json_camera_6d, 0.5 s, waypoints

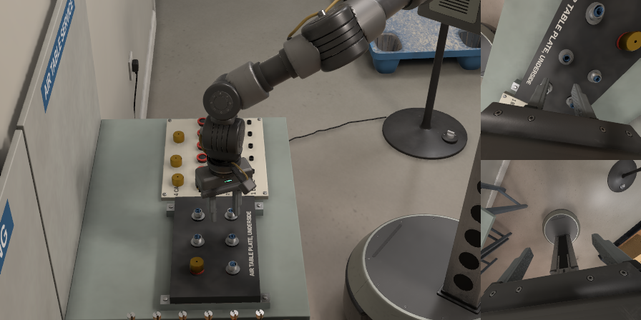R 422 -583 2080, 0 78 63, 60 -50 62, 110. L -34 111 1691, -1 78 62, -93 22 -29, 42. Camera 2088, 1 -78 -63
{"right": {"position": [0.422, -0.583, 2.080], "rotation": [-0.797, -0.383, 0.467, 0.604, -0.498, 0.622], "gripper": 0.110}, "left": {"position": [-0.034, 0.111, 1.691], "rotation": [0.364, 0.584, -0.725, -0.931, 0.222, -0.289], "gripper": 0.042}}

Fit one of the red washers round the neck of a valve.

{"right": {"position": [0.422, -0.583, 2.081], "rotation": [-0.796, -0.383, 0.468, 0.605, -0.498, 0.622], "gripper": 0.110}, "left": {"position": [-0.063, -0.012, 1.844], "rotation": [0.365, 0.586, -0.724, -0.931, 0.225, -0.287], "gripper": 0.042}}
